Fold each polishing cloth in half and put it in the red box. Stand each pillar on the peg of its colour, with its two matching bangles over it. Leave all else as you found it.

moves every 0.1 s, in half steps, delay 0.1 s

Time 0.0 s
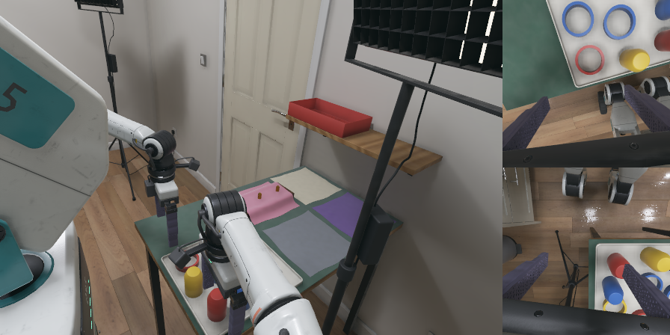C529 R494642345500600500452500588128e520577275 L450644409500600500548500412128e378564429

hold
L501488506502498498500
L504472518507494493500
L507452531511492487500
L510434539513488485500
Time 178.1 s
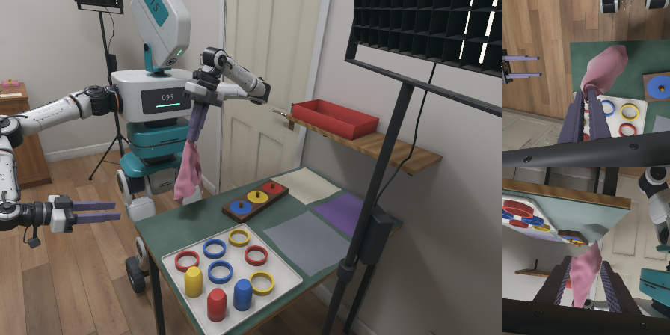C529 R404647431576531557440500580050e318596452 L458598468476594476567534566008e513571538

hold
hold
hold
hold
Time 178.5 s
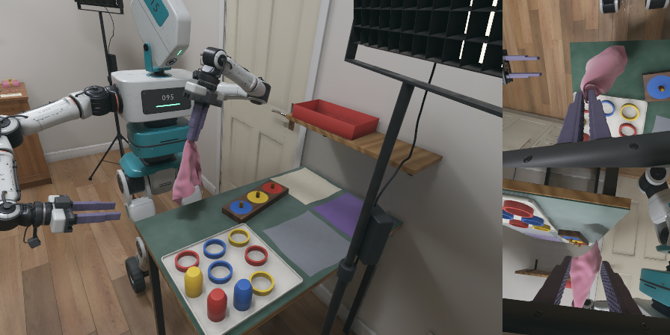C529 R404647431576531557440500580050e318596452 L458598468476594476567534566008e513571538

hold
hold
hold
hold
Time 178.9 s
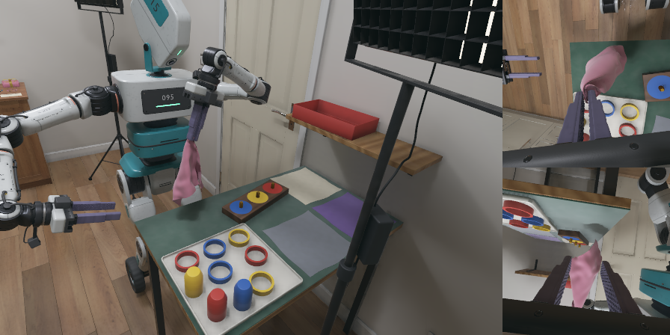C529 R404647431576531557440500580050e318596452 L458598468476594476567534566008e513571538

hold
hold
hold
hold
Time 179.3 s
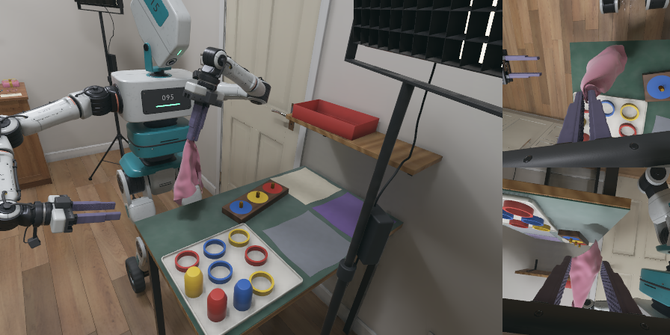C529 R404647431576531557440500580050e318596452 L458598468476594476567534566008e513571538

hold
hold
hold
hold
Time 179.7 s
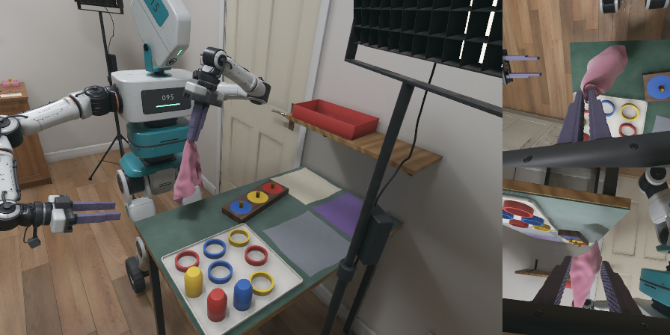C529 R404647431576531557440500580050e318596452 L458598468476594476567534566008e513571538

hold
hold
hold
hold
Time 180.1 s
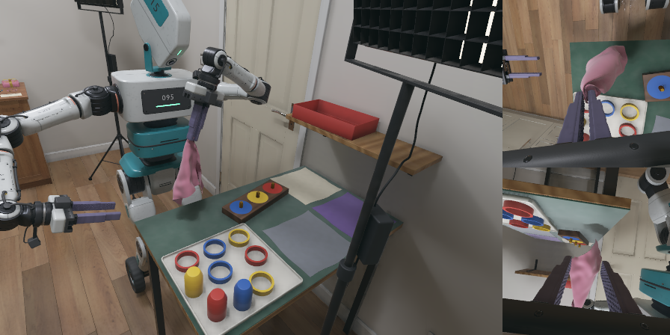C529 R404647431576531557440500580050e318596452 L458598468476594476567534566008e513571538

hold
hold
hold
hold
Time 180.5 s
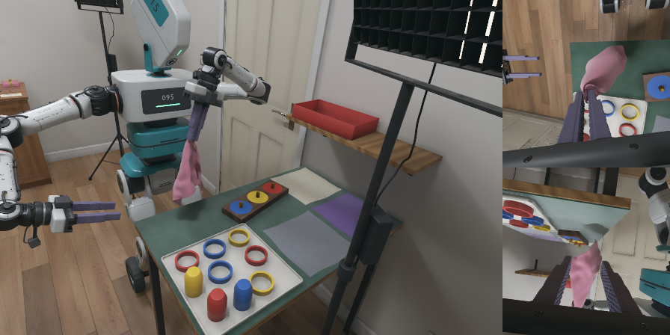C529 R404647431576531557440500580050e318596452 L458598468476594476567534566008e513571538

R502500502500500500491 L500500500502492500500
R504500502 L502500498504484502500
R506500503500502498500 L502500496506476505500e502492504
R508498503502504498500 L502500496507470507500
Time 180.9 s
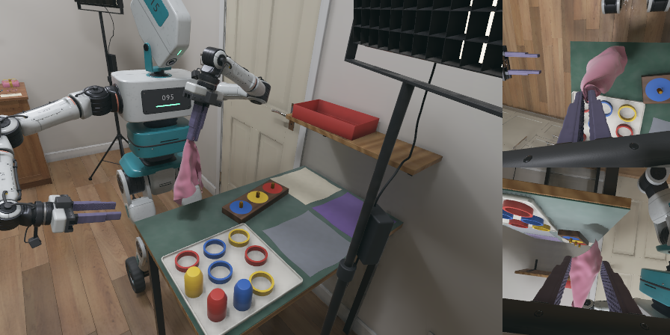C529 R405647431576532557440500580050e318595452 L458598468476594476562534570008e513571538

R508498503502504500500 L502500496507466507500
R508500503500504500500 L502500496507466507500
R510500503500504498500 L502500496507468507500
R508498505500504498491 L502500496507468507500
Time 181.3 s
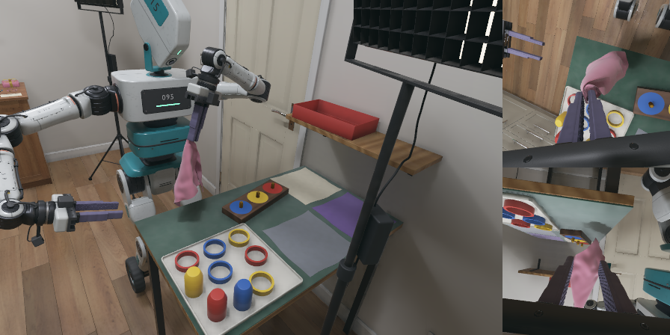C529 R406647432578531555442500582041e317595452 L458598467478594475541532585009e513569538

R508498505500504500500 L502500496509468507500
R508500503500504500494 L502500498509468507500
R508500503500504500500 L502502498507466507500
R508500503500504498500 L504502496507466507500
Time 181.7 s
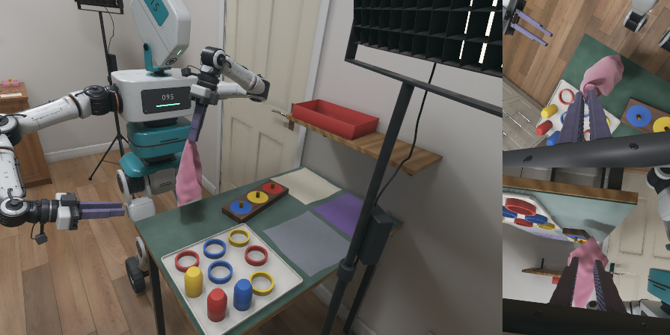C529 R408647433580530553445500583026e316595453 L459598467479595476517528594009e512568537

R508498505500504498500 L504500496507468507500e498488502
R508498503502504500500 L502500496507468507500
R508498505502504500500 L502498496507468507500
R508500503500504498500 L502500496507468507500
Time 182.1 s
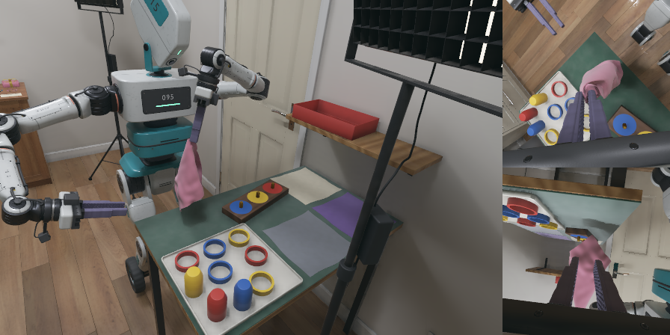C529 R410646434581529550447500585026e314595454 L460598466480595476491523597009e512567538

R508500503500504498500 L502500496507466507500
R508500505500504500500 L502500496507466507500
R508500503500506500500 L504500496507468507500
R508500505 L504500496507468507500
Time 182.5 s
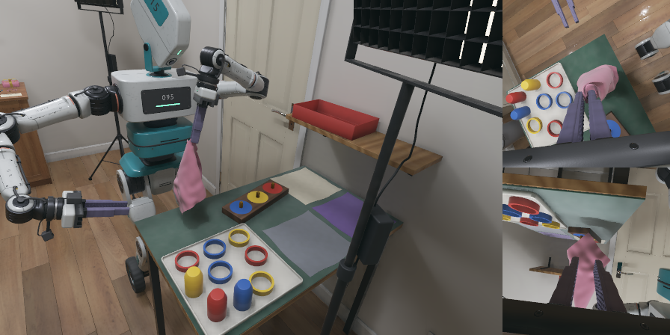C529 R412646434583528548450500587026e313595455 L460598465481595477466516593009e511566537

R510500503500504498500 L502500496505466507500
R510498503500504498500 L502500496505466507500
R508498503502504500500 L502500496505468507500
R508500503502504500500 L502500496507468507500e496490500
